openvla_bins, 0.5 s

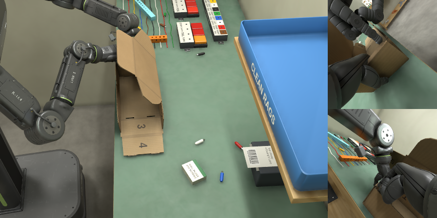R -176 -186 1401, 25 38 89, 83 -56 1, 0, tips 18 37 68, 14 40 105, 5 37 62, -9 34 55, -19 32 51. L -106 -144 1465, 17 66 73, -14 -71 69, 4, tips 12 -31 104, 17 -47 103, 3 -48 104, -10 -48 102, -23 -48 92. Base. Camera 1835, 0 -69 -72

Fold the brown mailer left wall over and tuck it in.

133 149 80 135 156 99 0 128 128 128 128 128 128 128 128 128 128 128 128 128 128 128 128 128 128 120 128 126 0 128 128 128 128 128 128 128 128 128 128 128 128 128 128 128 128 128 128
